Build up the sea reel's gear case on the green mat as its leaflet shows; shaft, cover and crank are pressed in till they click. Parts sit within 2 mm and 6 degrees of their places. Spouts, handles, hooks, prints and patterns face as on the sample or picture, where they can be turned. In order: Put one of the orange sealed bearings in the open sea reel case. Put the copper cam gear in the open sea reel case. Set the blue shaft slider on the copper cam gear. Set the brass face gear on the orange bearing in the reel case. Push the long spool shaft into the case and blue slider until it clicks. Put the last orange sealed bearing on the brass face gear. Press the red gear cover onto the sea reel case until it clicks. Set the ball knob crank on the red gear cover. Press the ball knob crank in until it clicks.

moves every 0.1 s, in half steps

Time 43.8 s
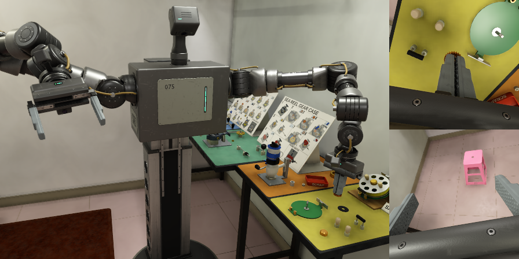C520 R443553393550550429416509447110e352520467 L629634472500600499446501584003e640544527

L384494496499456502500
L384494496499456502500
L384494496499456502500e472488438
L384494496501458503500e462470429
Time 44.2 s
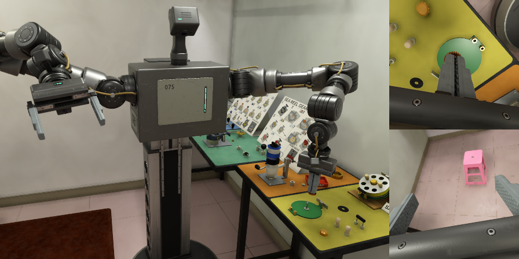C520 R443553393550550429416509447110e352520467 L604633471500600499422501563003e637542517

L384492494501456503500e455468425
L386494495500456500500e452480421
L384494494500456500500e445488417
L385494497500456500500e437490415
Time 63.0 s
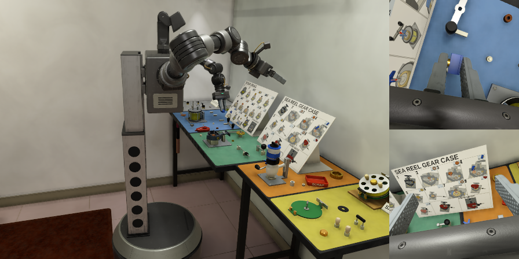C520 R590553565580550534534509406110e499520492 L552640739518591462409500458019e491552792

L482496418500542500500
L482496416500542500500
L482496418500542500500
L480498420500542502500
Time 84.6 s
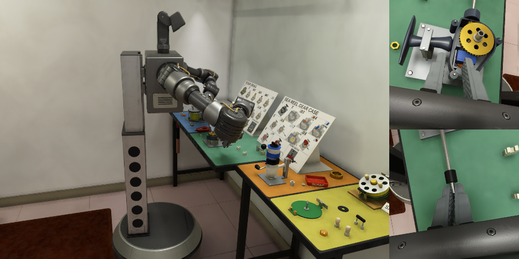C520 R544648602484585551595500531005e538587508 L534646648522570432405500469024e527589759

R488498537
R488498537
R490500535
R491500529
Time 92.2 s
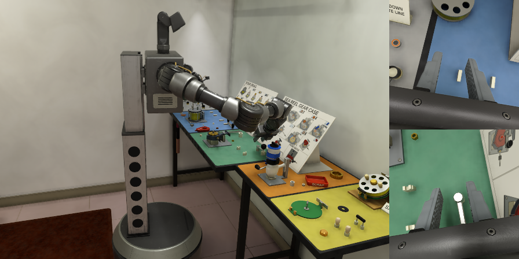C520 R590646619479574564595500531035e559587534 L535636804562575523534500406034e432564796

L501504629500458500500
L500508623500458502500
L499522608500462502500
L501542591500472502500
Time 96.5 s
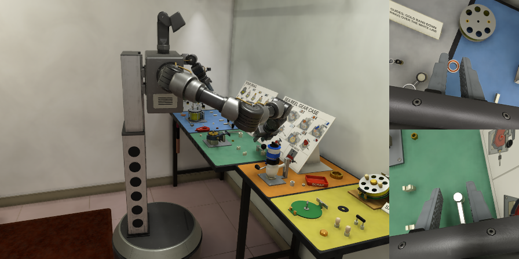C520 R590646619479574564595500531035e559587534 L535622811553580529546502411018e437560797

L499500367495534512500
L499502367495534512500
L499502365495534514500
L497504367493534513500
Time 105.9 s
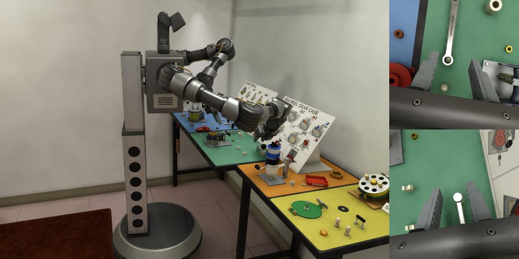C520 R590646619479574564595500531035e559587534 L541641677543589513530499404044e546534689

L482506534500458502500
L481506534502458502500
L479506534502458502500
L477506534500458500500
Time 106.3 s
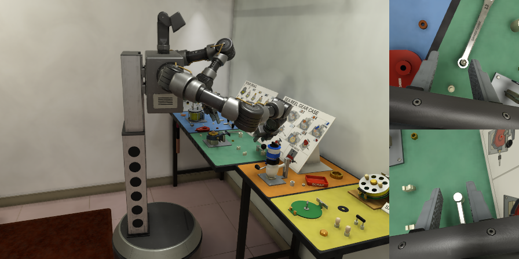C520 R590646619479574564595500531035e559587534 L538642683538590523552500414044e546534687

L473506533500458500500
L471506531500458500500
L469504531502458500500
L467506531502458500500
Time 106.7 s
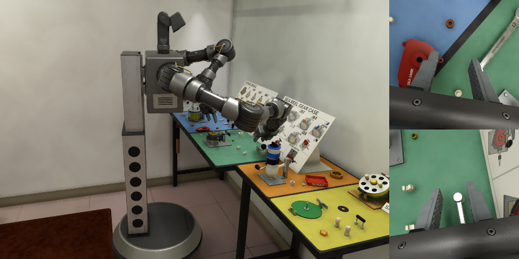C520 R590646619479574564595500531035e559587534 L532643690529590534576500435044e546535686

L467506531502458500500
L465506529500458500500e507516515
L465506529500458500500e510522525
L465506527500458500500e509526529
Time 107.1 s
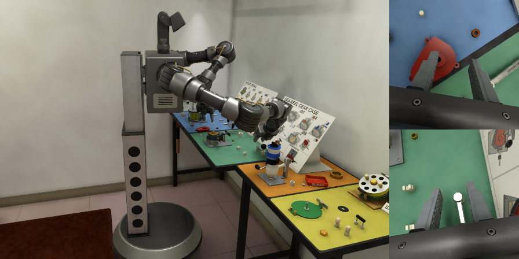C520 R590646619479574564595500531035e559587534 L525644695519589541591500458044e547538688

L469512525502464500500e508520519
L474514520502472500500e507520513
L485514513502484500500e505516507
L494512503
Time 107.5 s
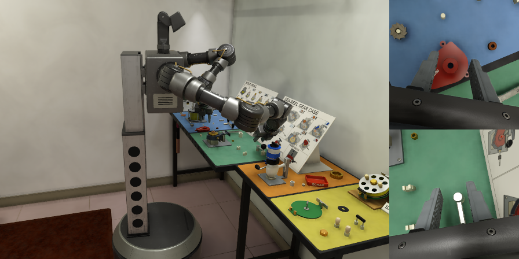C520 R590646619479574564595500531035e559587534 L521647699512589544596500474044e548542691

hold
hold
hold
L498510500
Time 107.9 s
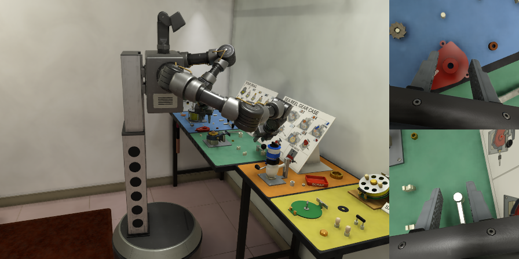C520 R590646619479574564595500531035e559587534 L521648699512589544596500474044e548543691

L498522500
L498530500
L498530500
L498528500
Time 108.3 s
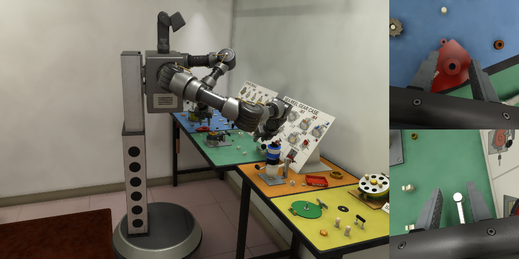C520 R590646619479574564595500531035e559587534 L521652699512589544596500474044e549548690

L500522500
L500516500
L500512500
hold
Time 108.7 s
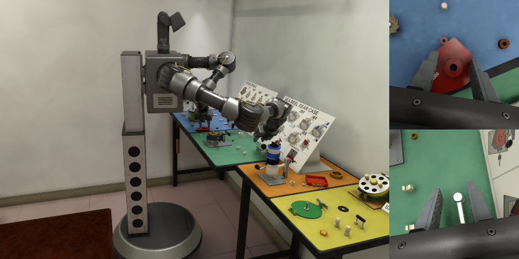C520 R590646619479574564595500531035e559587534 L520656699512589544596500474044e549552690

L500502500
hold
L500500500498500500460
L500500500498500500460
L500500500500500500460
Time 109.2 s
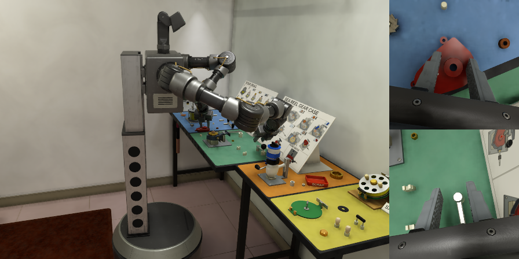C520 R590646619479574564595500531035e559587534 L521656698512589543596500474030e549553690

L500500500500500500463
hold
hold
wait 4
L500486502
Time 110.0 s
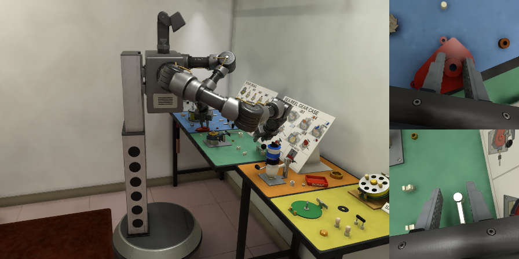C520 R590646619479574564595500531035e559587534 L521656698512589543596500473026e549553690

L500472500
L506454497500502500500
L513446489500508500500
L524450482498520502500
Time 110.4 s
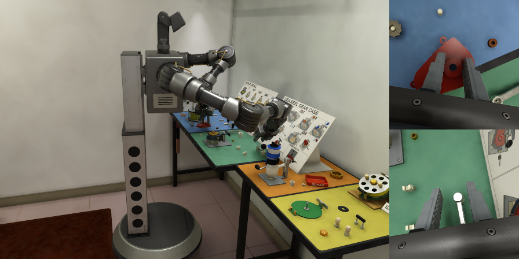C520 R590646619479574564595500531035e559587534 L522649698513589543596500472026e549545691

L531466475496532502500
L537478472496540502500
L541484468494542501500
L542484464494544503500e495474514
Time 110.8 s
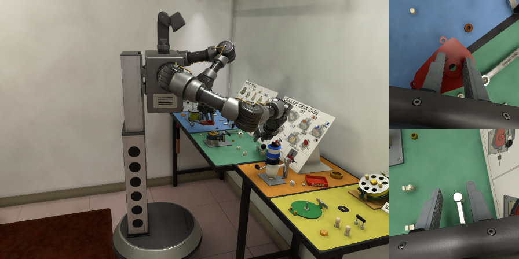C520 R590646619479574564595500531035e559587534 L529643692522591535585500447026e548538692

L540484464496542504500
L536482463496542502500
L534482465496542502500
L532482463496542502500
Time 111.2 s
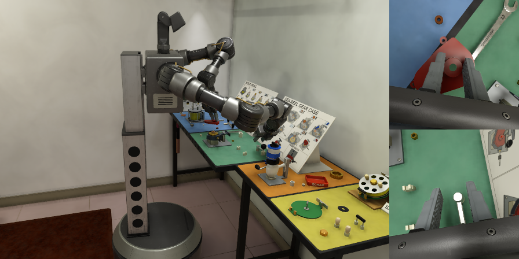C520 R590646619479574564595500531035e559587534 L536640685529592526567500426026e547533695

L530484463498542502500
L524482460498542502500
L520482458500542502500
L516482457500542502500
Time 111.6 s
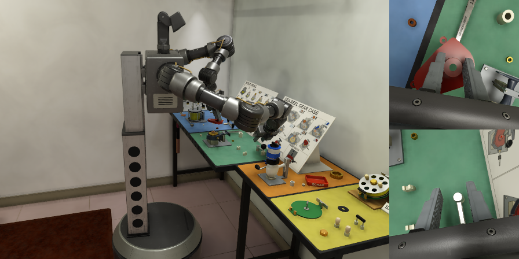C520 R590646619479574564595500531035e559587534 L541637677533593517544500410026e546531698

L514484457500542502500
L511486455498542500500e498488504
L507486454498544500500
L501486452500542498500
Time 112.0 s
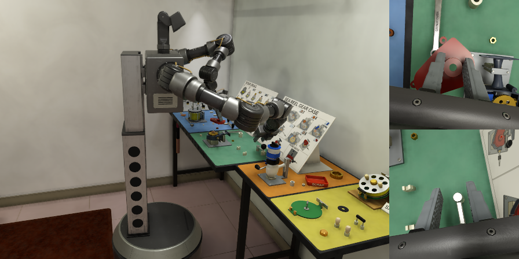C520 R590646619479574564595500531035e559586534 L543634668536593506517500401026e546529699

L497486451500542498500
L495488449500542498500
L491490449498542498500
L487492448498542496500
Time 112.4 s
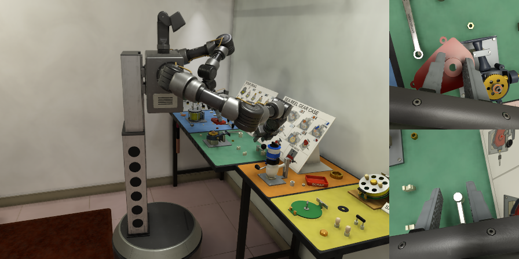C520 R590646619479574564595500531035e559587534 L542632659538592496489500401026e546529697

L483494448498542496500
L481494448498542496500
L479496444498542496500
L478498443498542496500
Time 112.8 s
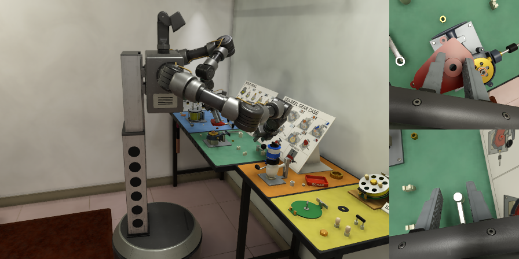C520 R590646619479574564595500531035e559587534 L538631648538591485462500407026e546530694

L476498443496542496500
L475500447496542496500e505518494
L477506453496540496500e505522494
L480516462496530496500e505530488
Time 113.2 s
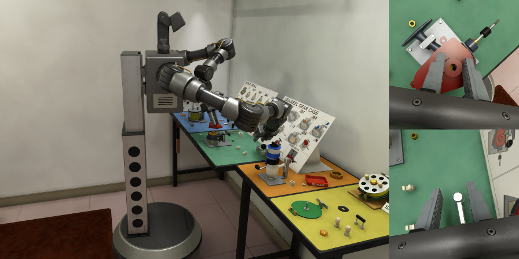C520 R590646619479574564595500531035e559587534 L534631640535590474441500419026e546534692

L485522470498520498500
L490522483
L497516494500504500500
hold
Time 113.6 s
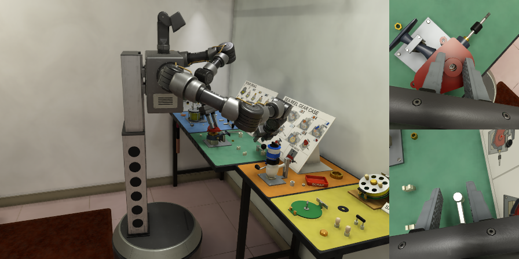C520 R590646619479574564595500531035e559587534 L532635636533589470434500425026e548539690

hold
hold
L500500500
L500504500
L500508500
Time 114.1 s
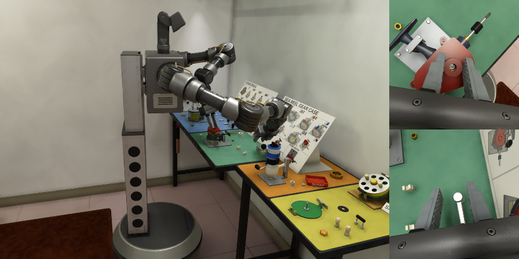C520 R590646619479574564595500531035e559587534 L532636636534589470434500425026e548540690

L500512500
L500512500
L498512500
L500512500
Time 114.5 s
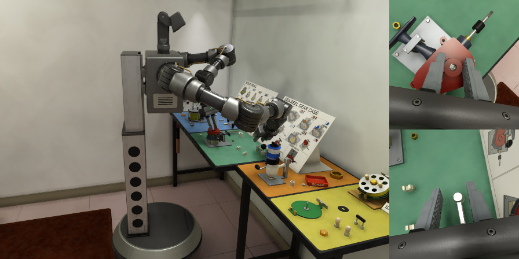C520 R590646619479574564595500531035e559587534 L532638636534589470434500425026e548542690

L500512500
L500512500
L500512500
L500512500
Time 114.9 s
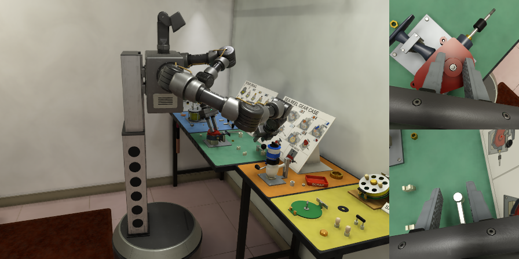C520 R590646619479574564595500531035e559587534 L532640635534589470434500425026e549545690

L500512500
L500514502
L500518502
L500522502
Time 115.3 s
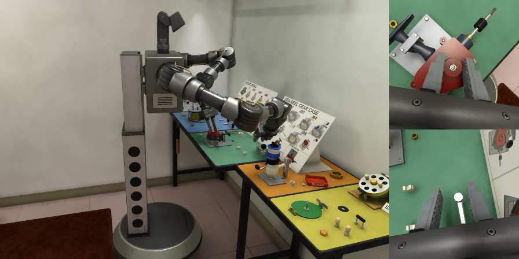C520 R590646619479574564595500531035e559587534 L532641635534589470434500425026e549546690

hold
hold
hold
L500514500
L500508502
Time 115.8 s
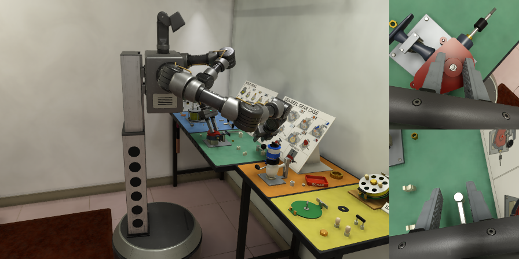C520 R590646619479574564595500531035e559587534 L532641635534589470434500425026e549546690

L500500500
L500496500
L500494500
hold
hold
